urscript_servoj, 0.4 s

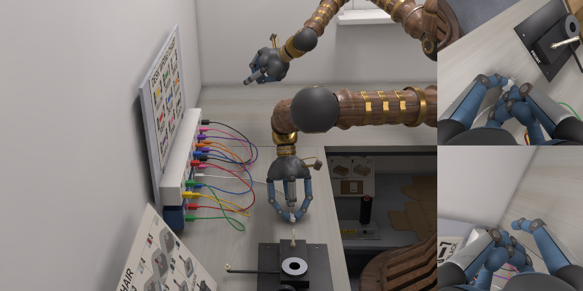R joints 60 108 -99 130 46 -76 -77, 732 -322 243, 73 -26 -63, -59 22 -78, 0, tips 0 27 136, 17 0 179, 0 -26 93, -17 0 178. L joints 28 100 -118 112 92 -92 5, 547 209 23, -12 51 -85, -19 83 53, 0, tips 0 -27 137, 16 -4 178, 0 26 93, -14 -1 175. Torso joints 187. Base. Camera 508 1443 962, 17 -85 -49, -98 -17 -6
servoj([1.0551, 1.8862, -1.7250, 2.2650, 0.7963, -1.3260, -1.3506]) # right
rq_move(255) # right
set_thumb([0.000, 0.027, 0.136]) # right
set_index([0.017, 0.000, 0.179]) # right
set_middle([0.000, -0.026, 0.093]) # right
set_ring([-0.017, 0.000, 0.178]) # right
servoj([0.4806, 1.7472, -2.0674, 1.9619, 1.6033, -1.5992, 0.0828]) # left
rq_move(255) # left
set_thumb([0.000, -0.027, 0.137]) # left
set_index([0.016, -0.004, 0.178]) # left
set_middle([0.000, 0.026, 0.093]) # left
set_ring([-0.014, -0.001, 0.175]) # left
set_torso([0.187])
set_base([0.000, 0.000, 0.0000])

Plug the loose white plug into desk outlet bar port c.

servoj([1.0526, 1.8812, -1.7318, 2.2648, 0.7879, -1.3267, -1.3472]) # right
set_thumb([0.000, 0.035, 0.121]) # right
set_index([0.018, 0.000, 0.179]) # right
set_middle([0.000, -0.025, 0.109]) # right
servoj([0.4755, 1.7820, -2.1062, 2.1027, 1.4562, -1.5618, -0.0487]) # left
set_thumb([0.000, -0.034, 0.122]) # left
set_index([0.001, -0.002, 0.169]) # left
set_middle([0.000, 0.024, 0.109]) # left
set_ring([0.000, -0.002, 0.167]) # left
set_torso([0.190])
set_base([0.000, 0.000, 0.0002])
